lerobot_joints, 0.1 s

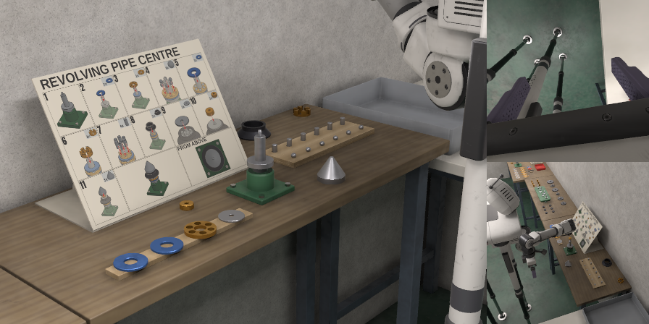R joints 18 113 53 122 50 105 27, 247 -305 1208, 0 0 -100, 0 -100 0, 110. Torso joints 676. Base. Camera -402 1193 1524, 65 -67 -37, -72 -69 -2
{"j1.pos": 17.7, "j2.pos": 113.1, "j3.pos": 53.4, "j4.pos": 121.9, "j5.pos": 49.9, "j6.pos": 104.9, "j7.pos": 27.2, "grip.pos": 100, "t1.pos": 676.1, "forward.pos": 0.0, "left.pos": 0.0, "turn_left.pos": 0.0}

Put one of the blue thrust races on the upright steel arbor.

{"j1.pos": 16.2, "j2.pos": 112.9, "j3.pos": 52.3, "j4.pos": 123.0, "j5.pos": 49.1, "j6.pos": 105.0, "j7.pos": 26.3, "grip.pos": 65, "t1.pos": 676.1, "forward.pos": -0.1, "left.pos": -0.3, "turn_left.pos": 0.0}
